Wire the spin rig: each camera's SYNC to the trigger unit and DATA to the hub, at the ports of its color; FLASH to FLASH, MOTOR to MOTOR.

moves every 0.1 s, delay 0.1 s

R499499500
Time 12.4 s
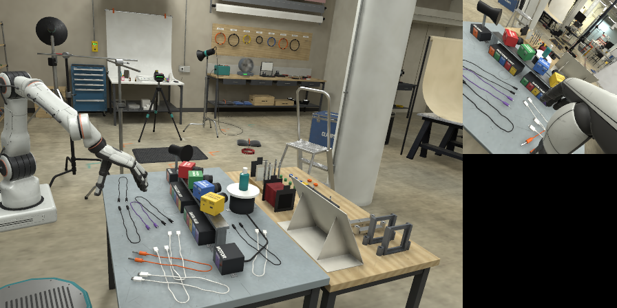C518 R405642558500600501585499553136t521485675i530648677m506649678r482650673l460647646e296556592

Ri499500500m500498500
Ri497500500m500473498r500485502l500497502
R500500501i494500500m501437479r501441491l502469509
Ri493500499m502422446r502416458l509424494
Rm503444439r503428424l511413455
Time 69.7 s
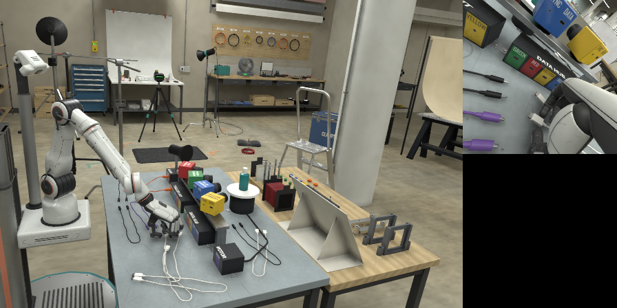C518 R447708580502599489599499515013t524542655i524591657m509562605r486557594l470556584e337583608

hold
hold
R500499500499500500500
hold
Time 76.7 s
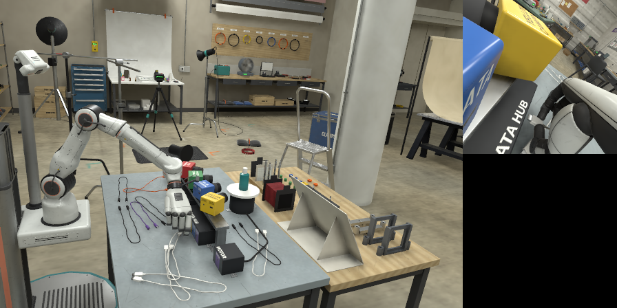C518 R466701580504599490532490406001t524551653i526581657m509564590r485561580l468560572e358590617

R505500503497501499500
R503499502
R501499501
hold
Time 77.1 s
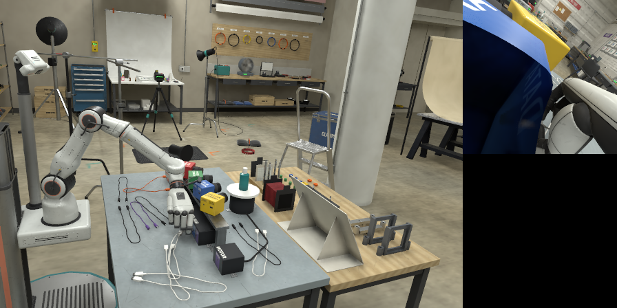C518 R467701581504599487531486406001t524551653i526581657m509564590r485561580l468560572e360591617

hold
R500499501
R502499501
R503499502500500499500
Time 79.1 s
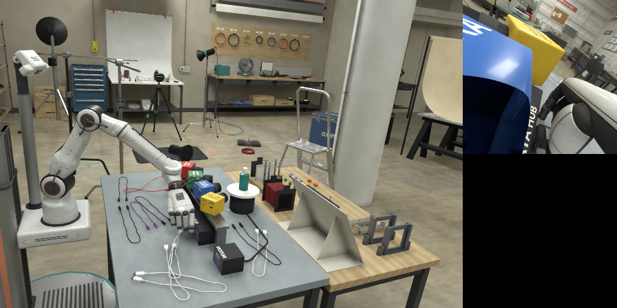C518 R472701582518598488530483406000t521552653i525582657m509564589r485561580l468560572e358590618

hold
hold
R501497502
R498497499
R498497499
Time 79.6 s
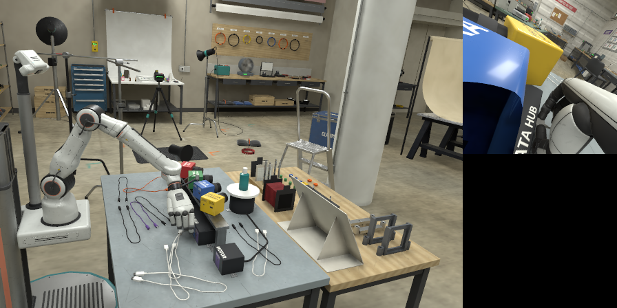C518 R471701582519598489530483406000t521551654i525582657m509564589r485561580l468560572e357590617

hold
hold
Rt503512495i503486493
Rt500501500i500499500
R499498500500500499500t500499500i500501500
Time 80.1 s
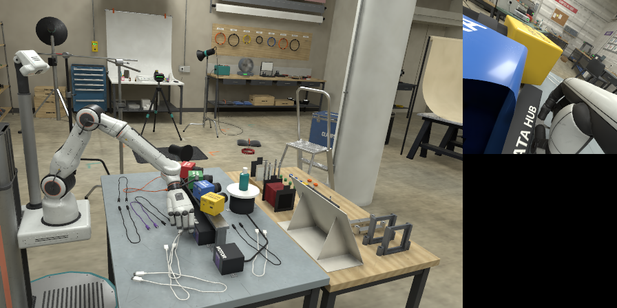C518 R471701582518598488531483406002t522550654i526582658m509564589r485561580l468560572e357590617

Rt500499499i499501499
Rt500498499i500501499
Rt500498499i500502499
Rt501491502i499509499m500498506r500499502l501497503
Rt502492501m500497510r500497509l500498504
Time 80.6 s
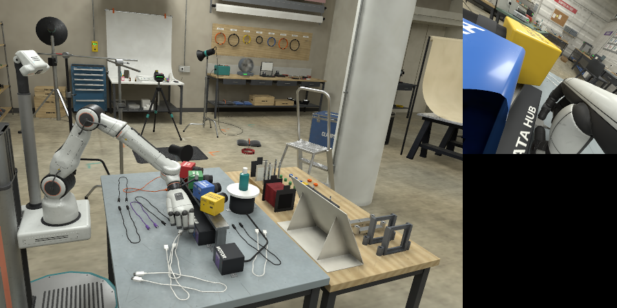C518 R471701582519597488531483406006t521547653i525585657m509564589r485561580l468559572e357589617

Rt502495501i499505499m500498512r500499507l501497508
Rt502500500m500500509r500499504l501500505
Rm500501506r500500503l501500503
Ri500499500m500500504r500500503l501500502
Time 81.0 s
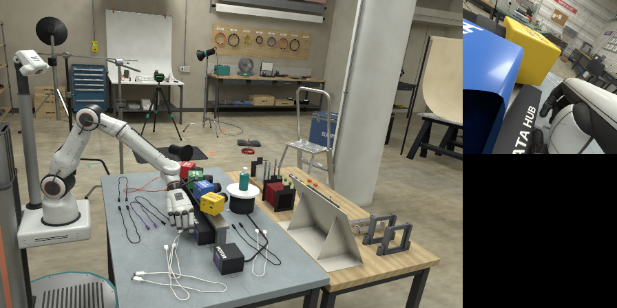C518 R471701582519597488531483406015t524541655i524592656m509562602r486559587l469557580e357589617

Rr500500503l500500502
Rr500500503l500500502
R497495500l500500502
R495488500r500499502l501500502
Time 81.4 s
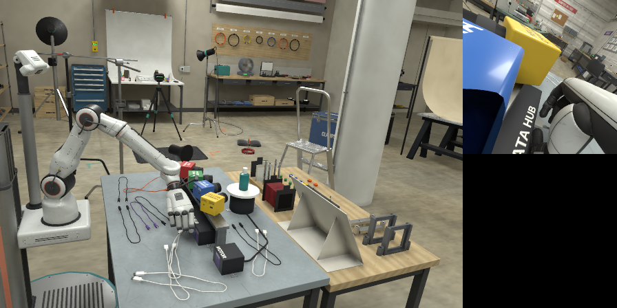C518 R471701582519597488531483406014t524542655i524592657m509561605r486558591l469557582e356589617

R490480497r500499502
R483476493l501499501
R481477491l501499501
R484481491
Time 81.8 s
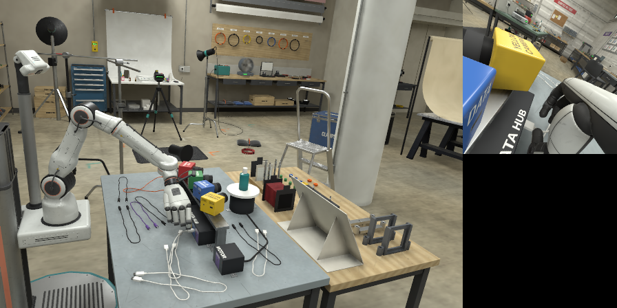C518 R466692580519597488531482406013t524542655i524592657m509561605r486557593l470556584e347585617

R490488494
R495495498
hold
R500499500
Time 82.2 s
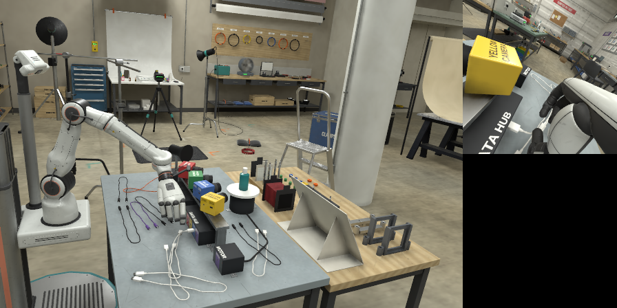C518 R462688579519597488531483406013t524542655i524592657m509561605r486557594l470555584e344584616

hold
hold
R498500505501498500500t500497500i500503500
R497500510503495501500t499491500i499508500
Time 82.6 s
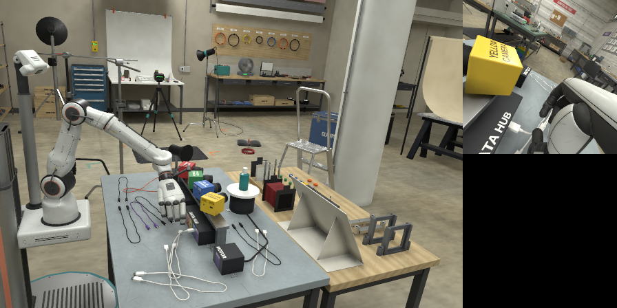C518 R462688579519598488531483407013t524542655i524592657m509561605r486557594l470555584e343584616

R497500512504494501500t497488505i498512505
R497500513505493501500
R496500514505493501500
R496499514505494501500t499498502
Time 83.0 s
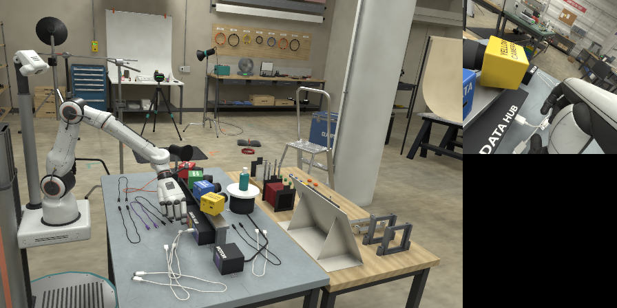C518 R461689585518598496540489409031t522530659i522604661m509561605r486557594l470555584e339583616

R497500514505494501500t501499500
R497501514505493502500t500500501
R497500514505493502500t501500500
R497501513505493502500
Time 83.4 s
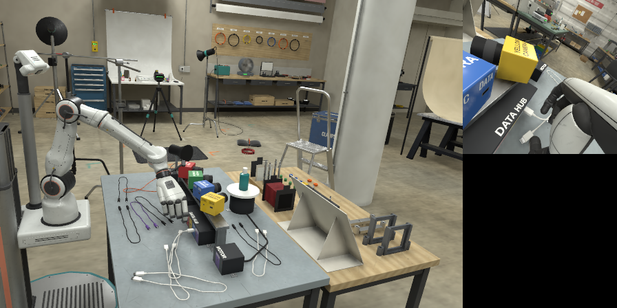C518 R460689592516599505549496413033t522529660i522604662m509561605r486557594l470555584e337582616

R497506510504495501500
R498511508503496501500
R499514504
R499513501
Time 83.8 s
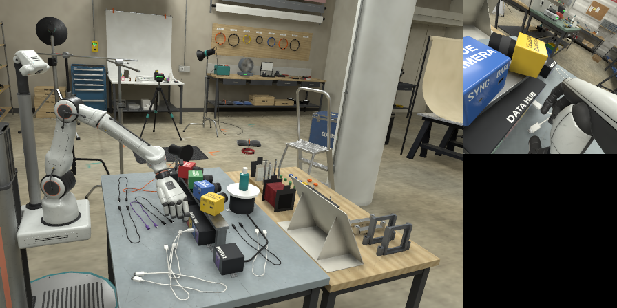C518 R460693597514598510556501417032t522529660i522604662m509561605r486557594l470555584e337582616

R499508500
hold
hold
hold
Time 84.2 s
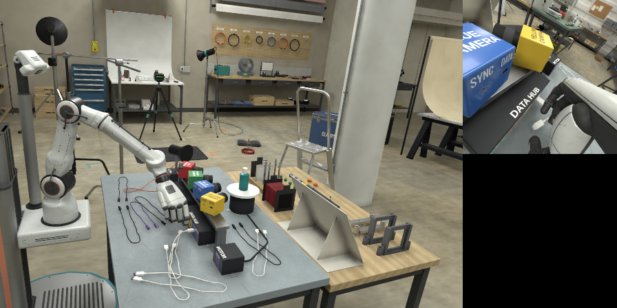C518 R460696597514598511556501417032t522529660i522604662m509561605r486557594l470555584e338583616

R499499502501501500500t499495508i499506510
R499499504502503501500t499492514i499509516
R500499504502503501500t499492514
R500500504502503502500t500495508i500503506
R499500504502503502500t501498503
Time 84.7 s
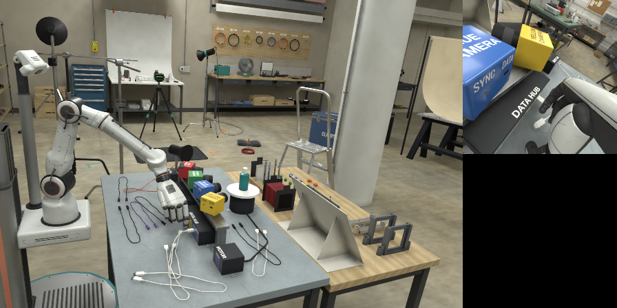C518 R460696598513598513553504415046t521520675i521614677m509561605r486557594l470555584e339583616

R500500504502503501500
R499499502
R499499501t499499500
hold
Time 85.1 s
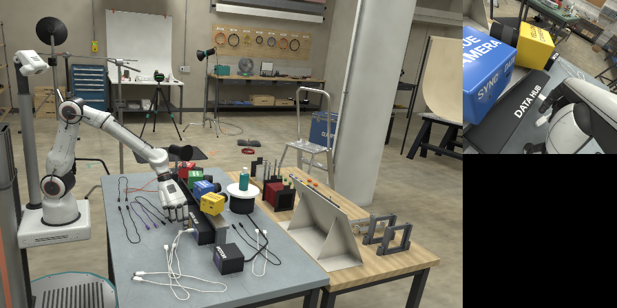C518 R460696600512598515549507413047t522519676i521614678m509561605r486557594l470555584e340583617

hold
R500505500
R501510500
R501513501
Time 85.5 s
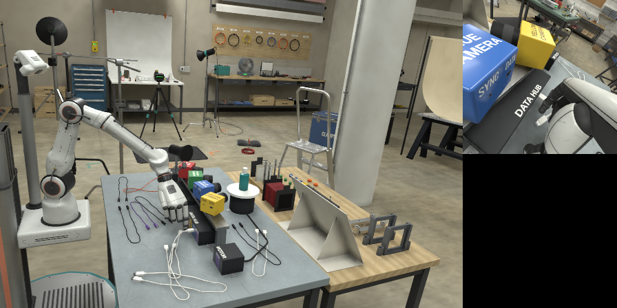C518 R460698600512598515550507413048t521518677i521614678m509561605r486557594l470555584e341583617

R500511500
R495508498501501500500
R490504497501503500500
R485501495501504500500
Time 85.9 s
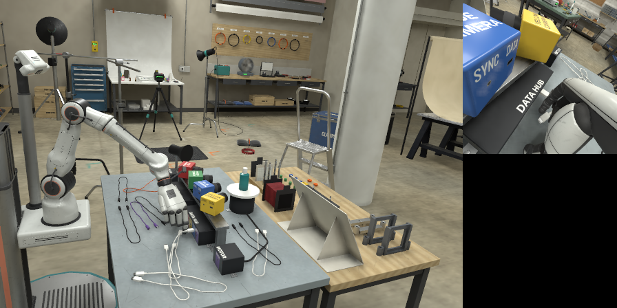C518 R458702599512598515548507413048t521518677i521614678m509561605r486557594l470555584e342584617

R483500495501505501500
R482500494500505501500
R483499495500504501500
R488492497501503501500
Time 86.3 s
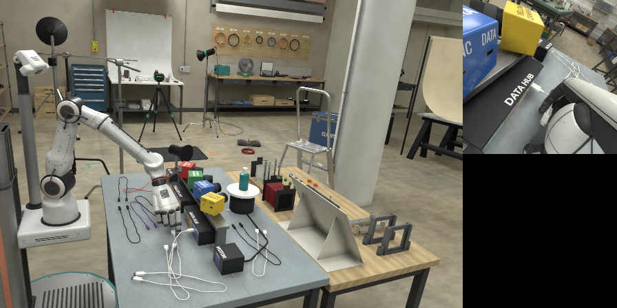C518 R451702597513598515542508410048t521519677i521614678m509561605r486557594l470555584e337582617

R494483500
R499477502500501500500
R501478503
R501487502
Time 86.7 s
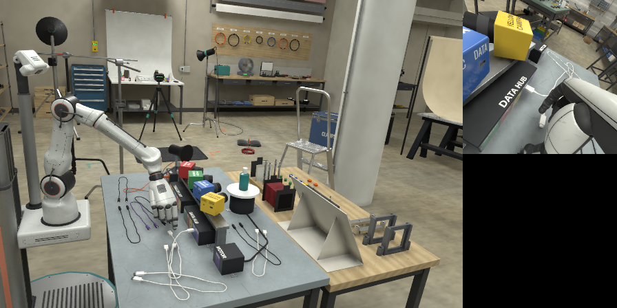C518 R450694598513598515540509409048t521519677i521614678m509561605r486557594l470555584e332581617

hold
hold
hold
R500499499499496501500t500502499i500496495
R501500497499491501500t501507492i501491485
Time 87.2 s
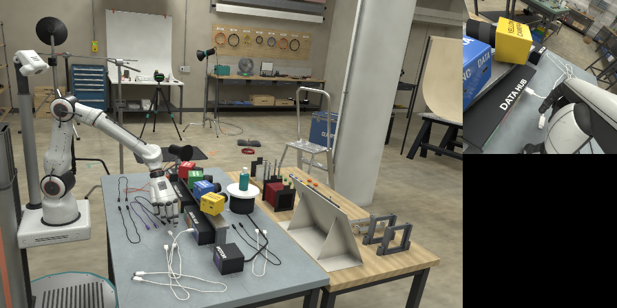C518 R450693598513598515541509409048t521519677i521614678m509561605r486557594l470555584e332581617

R502500495498487501500t501512483i502488480
R502501493497483501500t501508484i502490485
R502500493497482501500t500502491i502490493
R502500493497482501500t501504493i501491499
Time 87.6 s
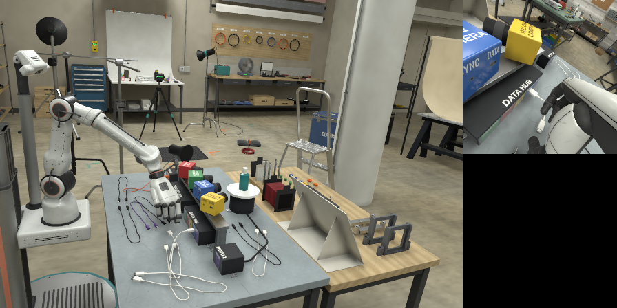C518 R451693596507599514560507420029t523530660i523599657m509561605r486557594l470555584e331581616

R502500494497482501500t502510495i501494500
R502501493497482500500t501511496i500497500
R502501493497482500500t499499501i500497499
R501501494497482500500t500506497i501490496m500500497r500500497l500500498
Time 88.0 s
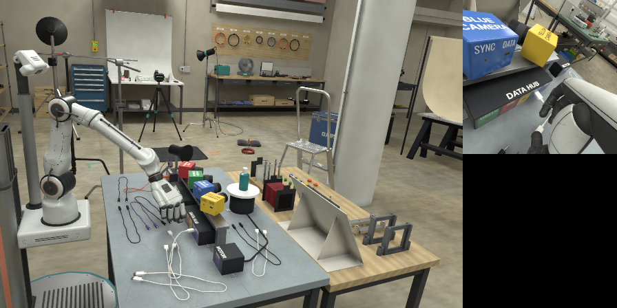C518 R452694593502599510579505440016t524539655i524592657m509561605r486557594l470555584e331581615

R501501494497482499500t501502499i500500499m499500500r500500501l500500501
R501501493497483499500t502507497i501496498m500500499r500500499l500500499
R501501493497483499500t501501501i499505502m500501502r500500502l500500501
R501500494497483499500t500500501
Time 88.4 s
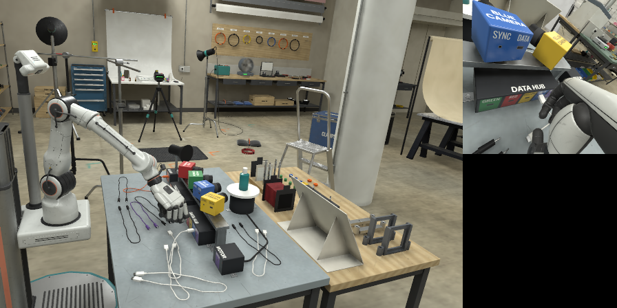C518 R452694590500600505593502463011t524543653i525588655m509561604r486557593l470555584e331581613

R501500494497483499500r500500501
R501501494497483499500
R501501494497483499500i500501500l501500500
R501500494498483498500
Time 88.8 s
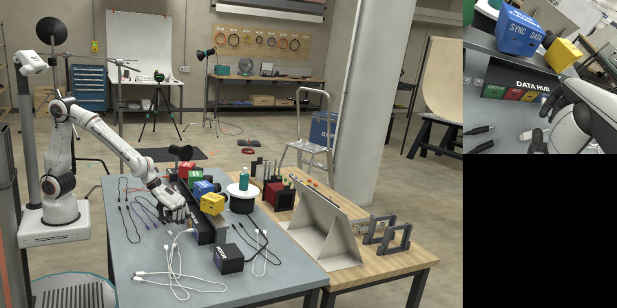C518 R453695587500600500599500488013t524542655i525591657m509562605r486557594l469555584e333582612

R501501494498482498500
R501501494498482498500
R501501494498482498500
R500501493498482498500
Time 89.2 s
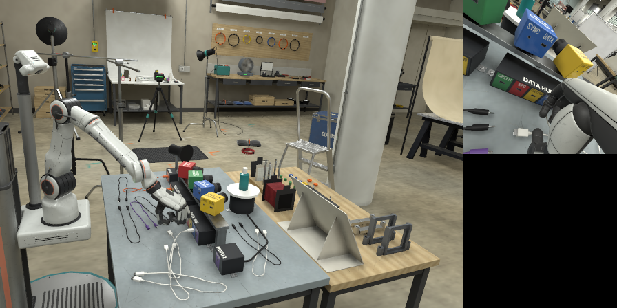C518 R454695584503600496599498515014t524542655i525592657m509562605r486557594l470556584e336583609

R500501493498482498500
R500501493498483497500
R500501494498485497500
R500501496499489498500
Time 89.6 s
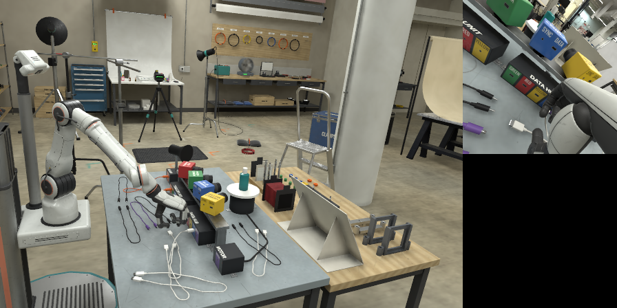C518 R454696581508599494591495541014t524542655i525592657m509562605r486557594l470556584e340584605

R500500497500493499500
hold
hold
R499501501
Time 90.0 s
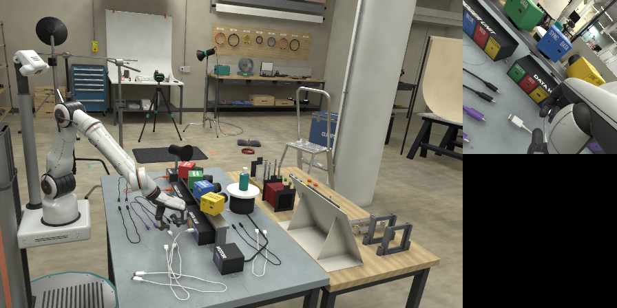C518 R455696580510599494587494549014t524542655i525592657m509562605r486557594l470556584e342584604

R497506505
R494512509
R492516511
R492518511
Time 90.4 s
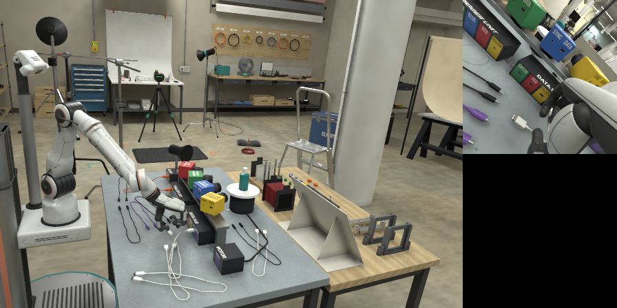C518 R453700583510599494587494549014t524542655i525592657m509562605r486557594l470556584e342584605

R494516508
R497512504
R499509501
R500507500
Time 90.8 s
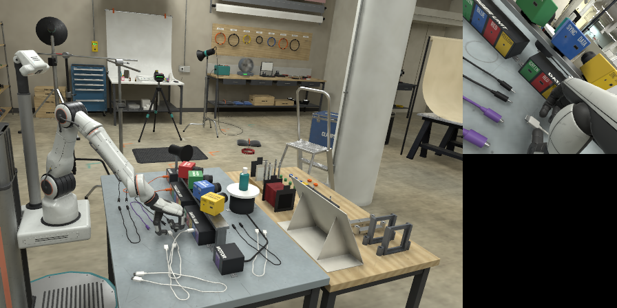C518 R452707586510599494587494549014t524542655i525592657m509562605r486557594l470556584e343585604

R499504500
R499501500
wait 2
Rt500505500i500495500
hold
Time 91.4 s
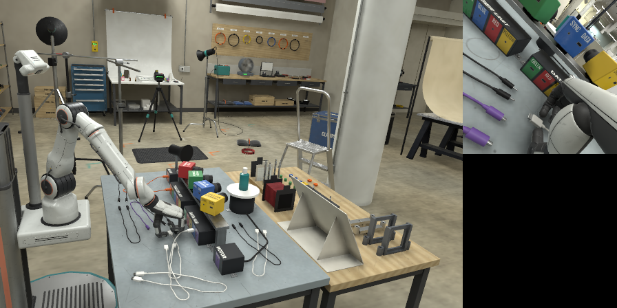C518 R452708585510599494587494549013t524542654i525592657m509562605r486557594l470556584e344585604

Ri500495500
Rt500502500i500495500
Ri500495500
Rt500502500i500495500
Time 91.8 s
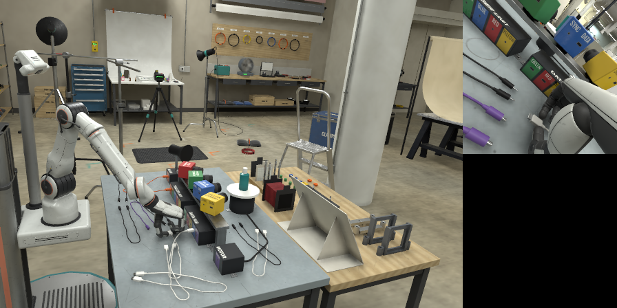C518 R452708586510599494587494549005t524547654i525586657m509562605r486557594l470556584e344585604

Rt500503500i500495500
Rt500499500i500499500
Rt501501499i501498499m500500498r500500498l500500498
Rt501502498i501497498m500499495r500500496l501500496
Rt501504498i501496498r500500496
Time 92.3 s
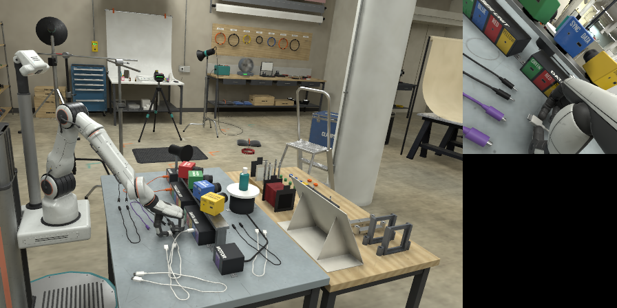C518 R452708585510599494587494549003t525548654i526583656m509562603r486557592l470556583e344585604

Rt500504499m500500495r500500496l501501496
Ri500497499m500500495r500500496l501501496
Rr500501496
Rm500500496r500501496l500501497
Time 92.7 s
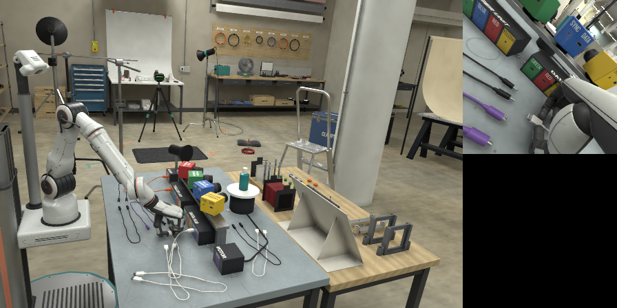C518 R452708585510599494587494549002t524548654i526582656m509562597r486557587l470557578e344585604

R500496500t501505498i501495498m500500496r500501496l500501497
R500489500t501507498i501494498m500500496r500501496l500501497
R499481500500501500500i501493497m500501496l500501497
R499476501499504500500t501507497r499501497
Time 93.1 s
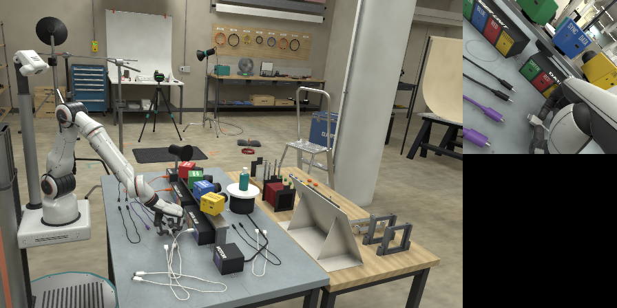C518 R452704585510599494587494548002t525549654i526582656m509562592r486558582l470558574e341584605

R499478502499509501500t501507497i501493497m500502498r499502498l500501498
R498483502500514501500l500501499
R497487502500517501500
R496488503499518500500m500500499r500502499
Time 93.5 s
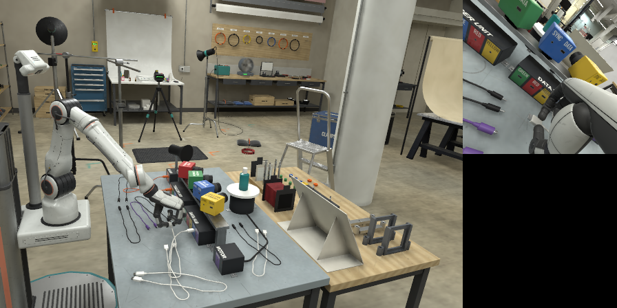C518 R451697586507599493595495531003t525549654i526582656m509564590r486560580l469559572e334582610

R497487503499517500500
R497488503500516500500
R498489502500515500500
R498490502499514501500
